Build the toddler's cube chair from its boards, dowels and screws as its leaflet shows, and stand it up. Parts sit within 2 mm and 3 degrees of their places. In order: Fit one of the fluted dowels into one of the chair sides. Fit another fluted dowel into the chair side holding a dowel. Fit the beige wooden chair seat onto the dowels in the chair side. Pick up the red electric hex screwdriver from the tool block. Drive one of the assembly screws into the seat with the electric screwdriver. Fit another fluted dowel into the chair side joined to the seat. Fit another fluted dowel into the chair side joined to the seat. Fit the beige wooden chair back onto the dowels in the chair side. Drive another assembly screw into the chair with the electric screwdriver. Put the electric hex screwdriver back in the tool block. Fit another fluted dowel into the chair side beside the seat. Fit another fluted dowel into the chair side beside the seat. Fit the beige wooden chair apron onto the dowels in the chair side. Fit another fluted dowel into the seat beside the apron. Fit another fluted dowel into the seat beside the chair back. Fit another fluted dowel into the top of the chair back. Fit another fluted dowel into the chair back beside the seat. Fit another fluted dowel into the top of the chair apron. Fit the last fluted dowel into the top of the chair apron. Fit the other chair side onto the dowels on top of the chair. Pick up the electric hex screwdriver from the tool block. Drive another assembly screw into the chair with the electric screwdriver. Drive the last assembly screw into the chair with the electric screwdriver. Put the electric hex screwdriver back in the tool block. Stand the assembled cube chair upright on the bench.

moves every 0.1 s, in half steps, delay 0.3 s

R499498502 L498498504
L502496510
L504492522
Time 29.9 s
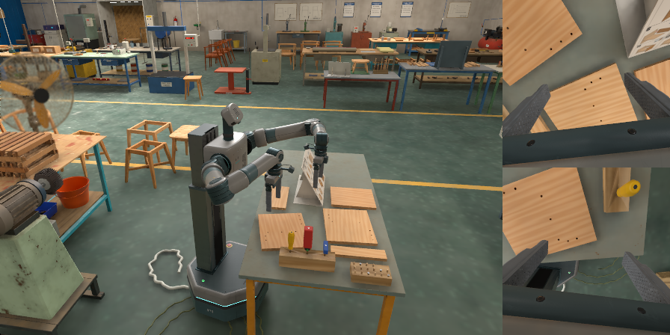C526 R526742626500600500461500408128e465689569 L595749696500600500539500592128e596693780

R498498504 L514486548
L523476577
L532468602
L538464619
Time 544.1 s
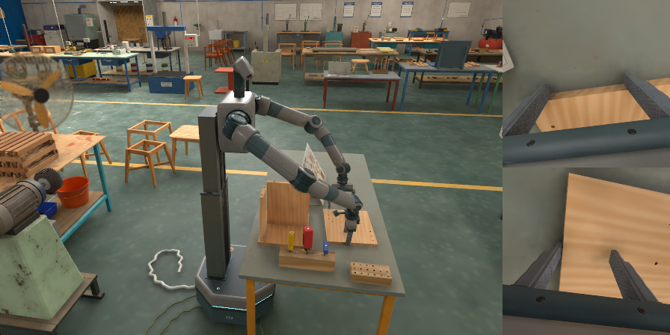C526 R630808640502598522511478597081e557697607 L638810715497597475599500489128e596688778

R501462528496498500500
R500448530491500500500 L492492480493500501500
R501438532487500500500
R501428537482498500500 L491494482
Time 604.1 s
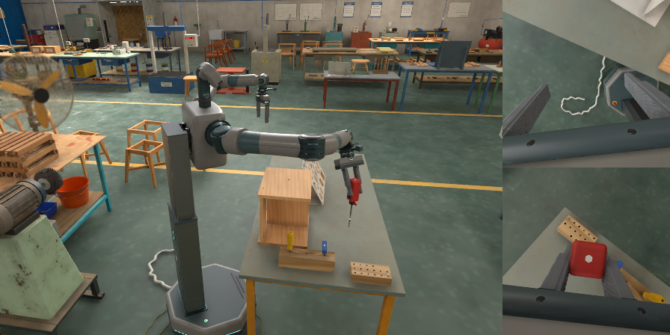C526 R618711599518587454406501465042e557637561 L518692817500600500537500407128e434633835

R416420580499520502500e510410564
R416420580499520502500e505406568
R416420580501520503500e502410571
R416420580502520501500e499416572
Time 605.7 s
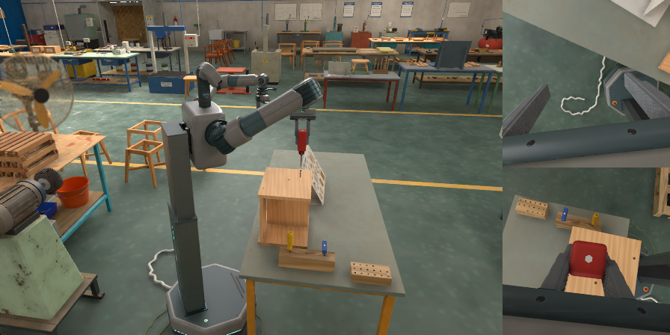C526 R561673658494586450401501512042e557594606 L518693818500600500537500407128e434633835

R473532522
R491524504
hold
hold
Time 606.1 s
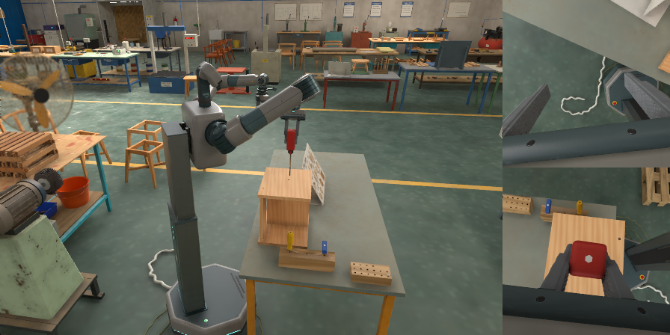C526 R549678669490586451402501521042e558593620 L517693818500600500537500407128e434633835

hold
hold
R496496498
hold
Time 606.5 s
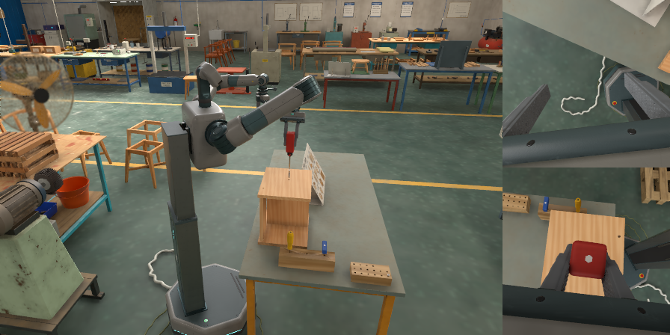C526 R549680670489587451402500522042e559595621 L518693817500600500537500407128e434633835

R497498492
hold
hold
R497496496
hold
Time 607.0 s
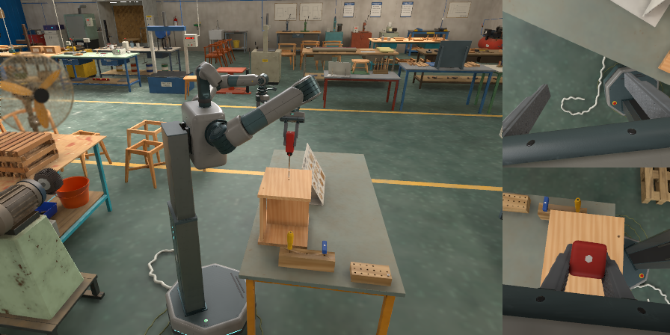C526 R549680670489587451402500522042e559595621 L518693818500600500537500407128e434633835

hold
R499502497
R499510497
R497518496
R497520496
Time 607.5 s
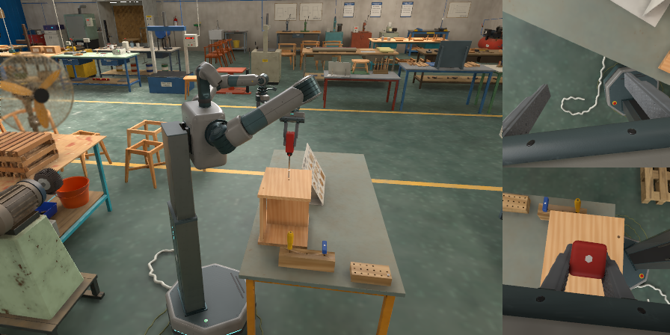C526 R549680669489587451402500522042e559595621 L518693818500600500537500407128e434633835

R497522496
R499522497
R499524497
R499522497
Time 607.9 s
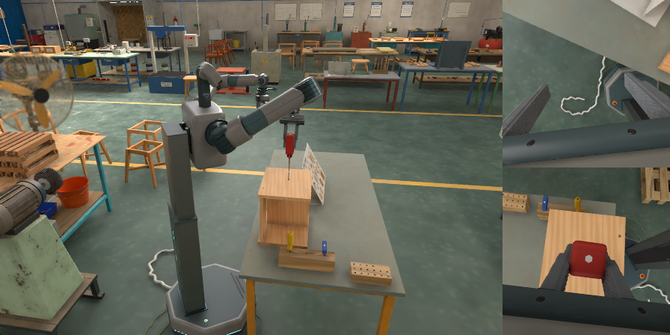C526 R549683669489586451402500522042e560596622 L518693818500600500537500407128e434633835

R497520496
R497516496
R499510497
R499512497
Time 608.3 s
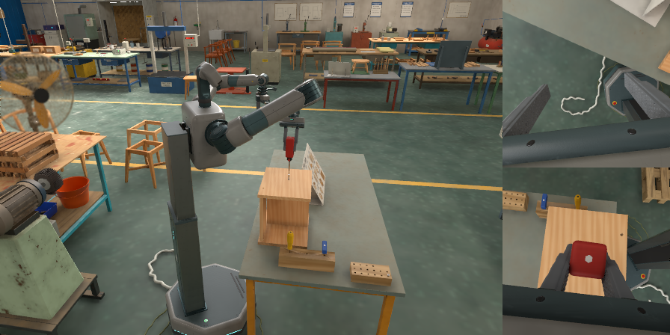C526 R549688669489587451402500522042e561599622 L518693818500600500537500407128e434633835

Re501506507
R500514496
hold
R498516495
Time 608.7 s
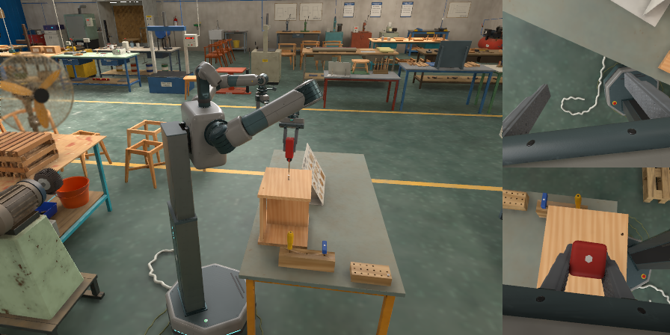C526 R548688670490587451402500521042e561599623 L517692818500600500537500407128e434633835

hold
R498516495
hold
R500516496
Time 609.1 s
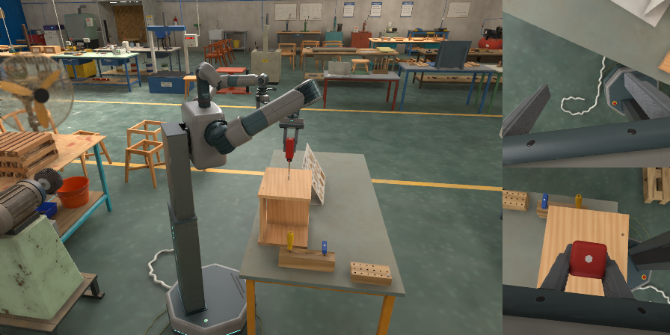C526 R549689669490586451402501521042e561599623 L517693818500600500537500407128e435633835

hold
R497516496
R497516496
hold
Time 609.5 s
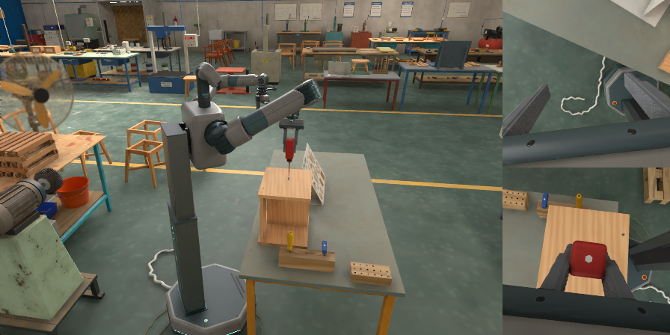C526 R549690669490586451402500521042e561599624 L517693818500600500537500407128e435633835

R498516495
hold
R498516495
hold
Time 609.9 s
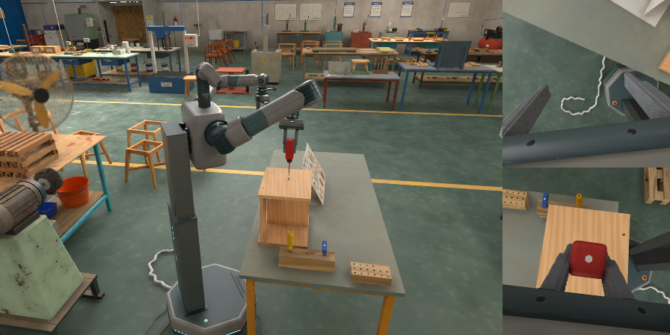C526 R549690669490586450402501521042e561600624 L517693818500600500537500407128e435633835

R497516496
hold
R497516496
hold
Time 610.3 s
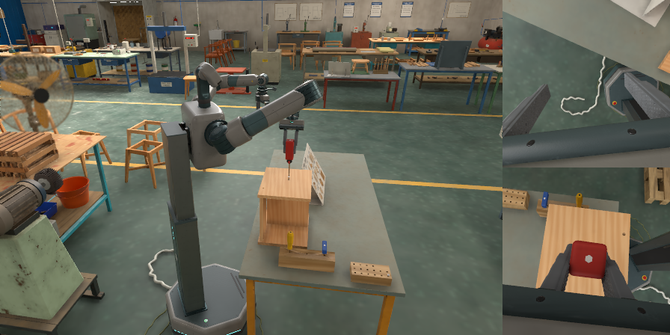C526 R549691669490586451402501520042e562600624 L517693818500600500537500407128e435633835

R498516495
hold
R498516495
hold
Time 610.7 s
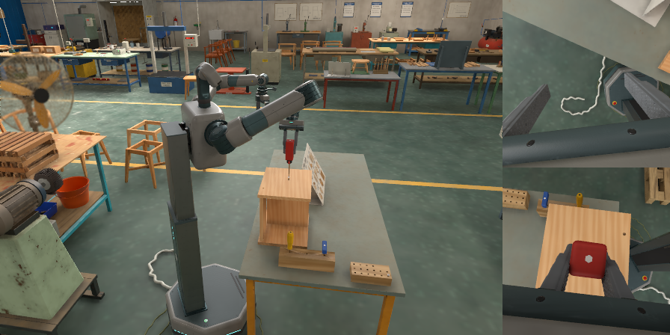C526 R549691669490586450402501520042e562600624 L517693818500600500537500407128e435633835

R497516496
R497516496
R497516496
R498516495
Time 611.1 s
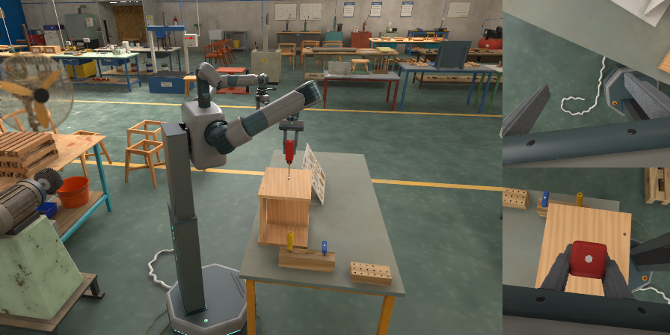C526 R549692669490586450402501520042e562601624 L517692818500600500537500407128e435633835

R498516495
R498516495
R498516495
R498516495
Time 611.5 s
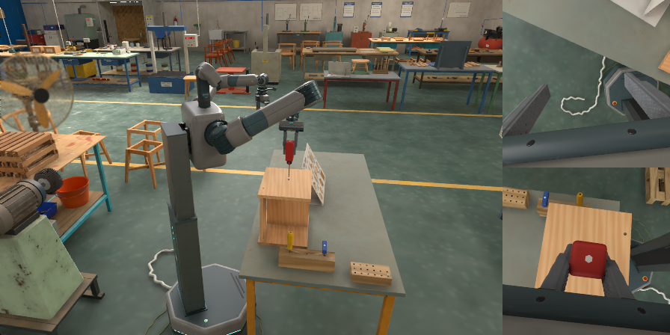C526 R549693669491586450402501519042e562601625 L517692818500600500537500407128e435633835

R497516496
R497516496
R497518496
hold
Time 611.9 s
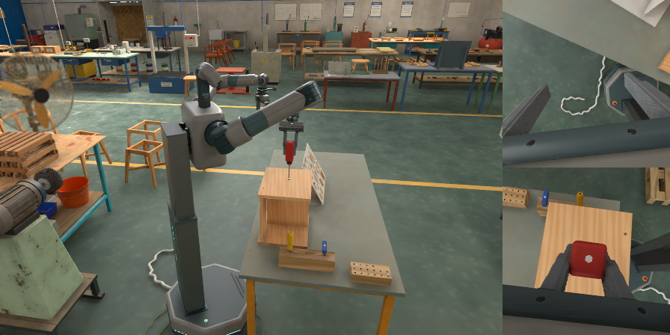C526 R549693669491586450402500519042e562601624 L517692818500600500537500407128e435633835

R498518495
R498518495
R498518495
R498518495
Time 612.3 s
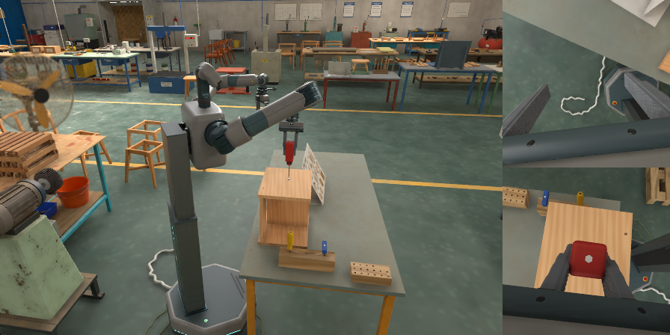C526 R549694669491586450402501519042e562602625 L517692818500600500537500407128e435633835

R498518495
R498518495
R498518495
R498520495
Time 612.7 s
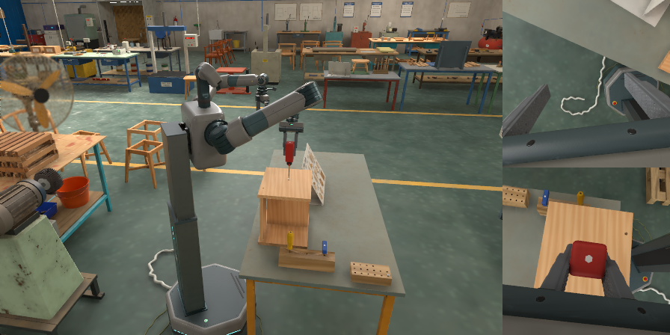C526 R549694669491586450402501519042e563602625 L517692818500600500537500407128e435633835

hold
R497520496
hold
hold
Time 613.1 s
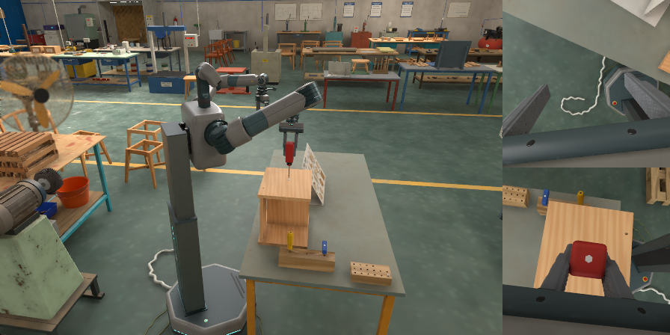C526 R549695669491586450402500519042e563603625 L517692818500600500537500407128e435633835

hold
hold
hold
R497514494
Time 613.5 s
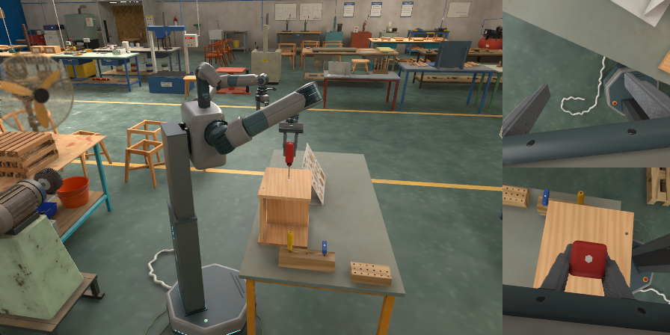C526 R549695669491586450402501518042e563603625 L517692818500600500537500407128e435633835

hold
hold
hold
R497500496
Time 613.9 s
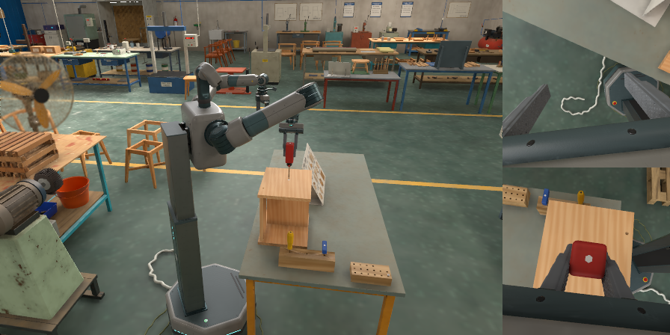C526 R549696669491586450402500518042e563603625 L517692818500600500537500407128e435633835

R497486496
R497464496
R500440491
R519424472500502500500e484464462
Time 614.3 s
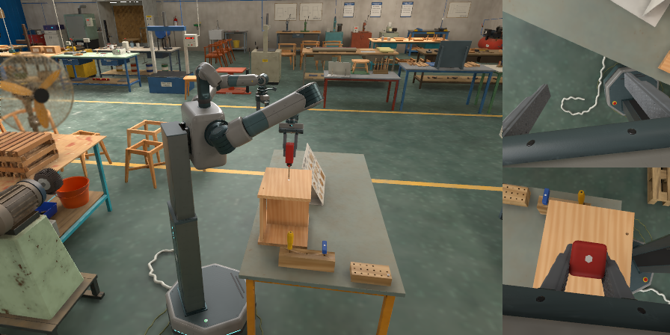C526 R549696669491586451402500518042e563603625 L517693818500600500537500407128e435633835

R545438444501490498500e488476444
R571460420498482499500e497494424
R587472406500480500500e499508414
R594482400498480499500e499514411
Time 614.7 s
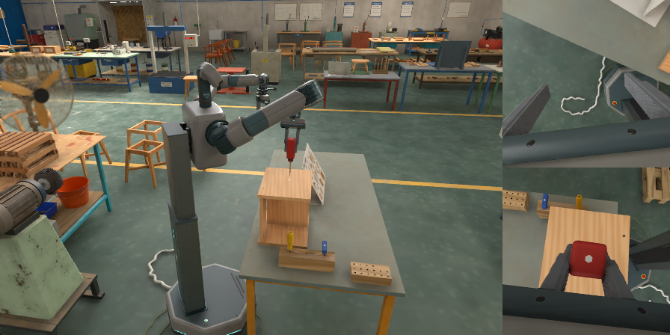C526 R551687667490587451402500521042e561599621 L518692818500600500537500407128e434633835

R594486400498478499500e496516412
R591494403498478499500e496522417
R588506404498478499500e497530419
R585526406498480499500e500540426
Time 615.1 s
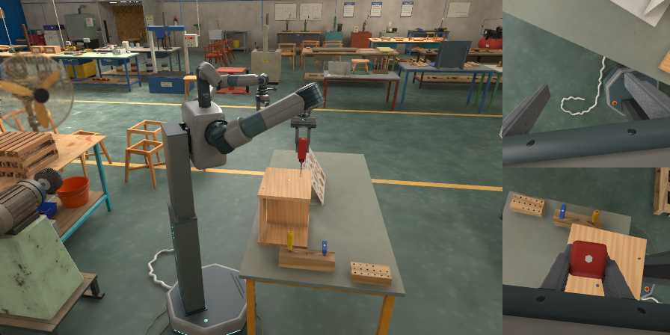C526 R565683652495587451400500510042e560599606 L518692817500600500537500407128e434633835

R584544408499480497500e503546434
R585558411500480500500e504550439
R584564413500480500500e503550443
R581566414500480500500e503554447
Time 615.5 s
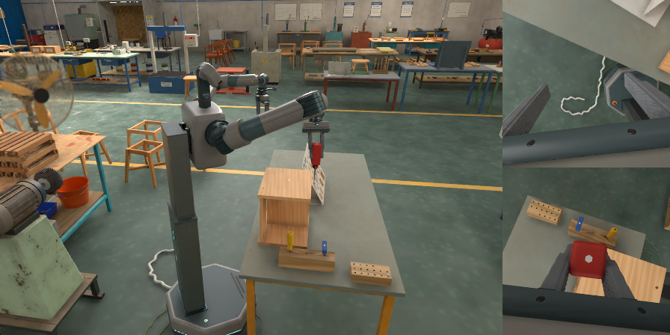C526 R581685636501587450400500498042e559603591 L517692818500600500537500407128e434633835

R580566415499480497500e499550450
R579566417499480497500e499548454
R579564417499480497500e499550459
R579566417501480498500e499566454
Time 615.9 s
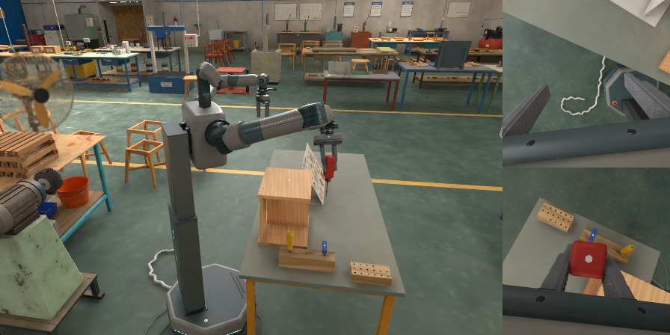C526 R595696621506587450401499487042e559612580 L518693817500600500537500407128e434633835

R579566417501480498500e497570453
R580566415501482498500e498580456
R580564415499482497500e498570465
R580564415499480497500e499566472
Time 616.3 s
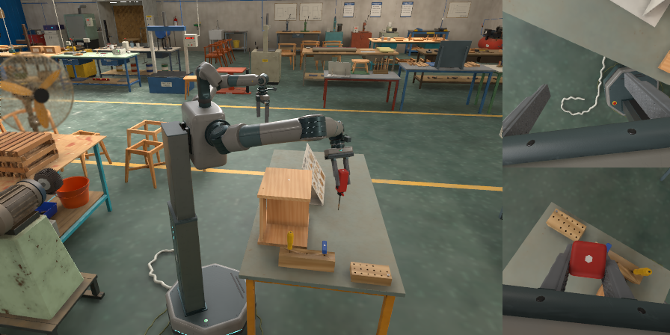C526 R609707607512587451403500476042e558620571 L518693817500600500537500407128e434633835

R581564418499480497500e497562476
R580564420501480498500e498562481
R581564418501480498500e501554489
R581564418499480497500e506544501
